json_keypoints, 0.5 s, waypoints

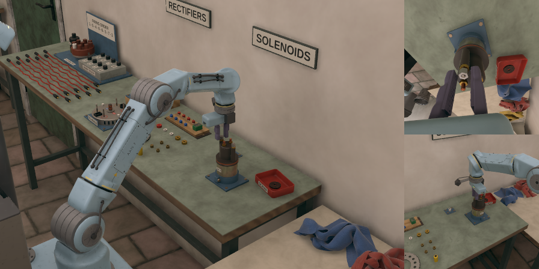R 668 117 166, 0 -1 -100, 99 -12 0, 22. Camera -399 -1164 1080, 53 70 -48, 79 -61 -1
{"arm": {"points": [668.1, 117.7, 285.8, 646.8, 119.5, 165.8, 688.8, 114.3, 165.7]}}

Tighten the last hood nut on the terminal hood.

{"arm": {"points": [663.9, 128.1, 286.0, 652.0, 109.8, 166.1, 675.2, 145.2, 165.9]}}
